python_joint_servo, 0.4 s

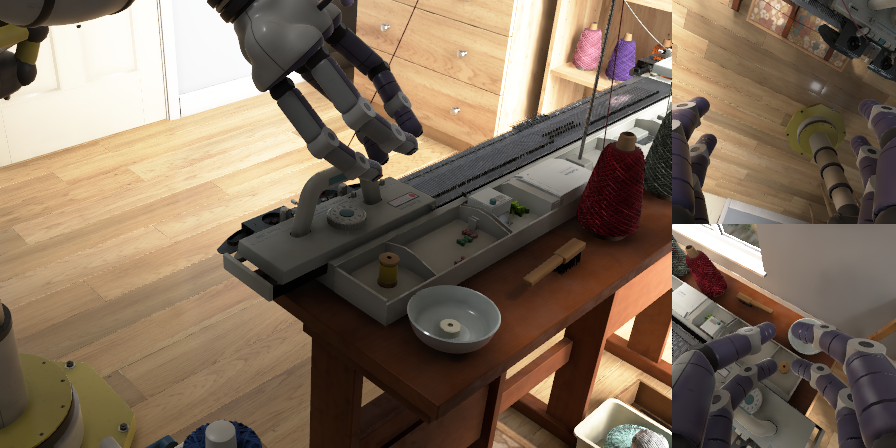R joints 110 15 -97 95 -115 67 -18, 862 71 978, 69 20 -69, 28 -96 0, 20, tips 29 -23 234, 29 23 235, -29 23 235, -29 -23 234. L joints -26 133 46 113 128 -84 144, 555 385 1022, 0 0 -100, 11 -99 0, 202, tips 29 117 235, 29 -117 235, -29 -117 235, -29 117 235. Torso joints 450. Camera 1227 -759 1410, -40 76 -52, 88 48 3
right.servo_j([1.925, 0.259, -1.699, 1.655, -2.004, 1.177, -0.309])
right.gripper.move(0.020)
right.move_thumb(0.029, -0.023, 0.234)
right.move_index(0.029, 0.023, 0.235)
right.move_middle(-0.029, 0.023, 0.235)
right.move_ring(-0.029, -0.023, 0.234)
left.servo_j([-0.459, 2.321, 0.795, 1.965, 2.238, -1.473, 2.507])
left.gripper.move(0.202)
left.move_thumb(0.029, 0.117, 0.235)
left.move_index(0.029, -0.117, 0.235)
left.move_middle(-0.029, -0.117, 0.235)
left.move_ring(-0.029, 0.117, 0.235)
torso.move(0.450)

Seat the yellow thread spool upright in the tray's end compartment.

finish()
